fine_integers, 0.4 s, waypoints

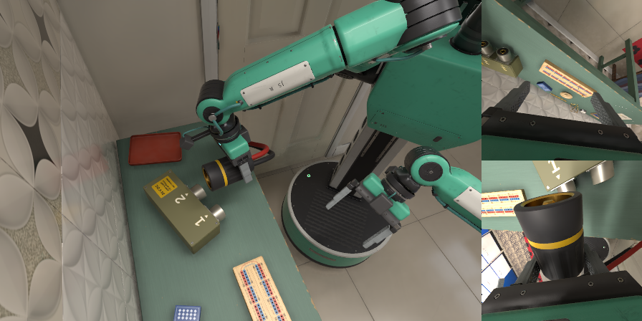R 515 -402 1021, -1 32 -95, -59 -77 -25, 69. L 522 -107 994, 50 -38 -78, 36 91 -21, 110. Camera 892 -258 1624, -54 -21 -82, -42 90 5
51476,-40184,102052,-26960,8757,1521,6949,52218,-10687,99441,3778,24838,-4214,10969

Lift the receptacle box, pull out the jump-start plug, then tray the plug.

48922,-53399,102788,-24372,14339,759,5950,52196,-10713,99462,3765,24835,-4209,11000
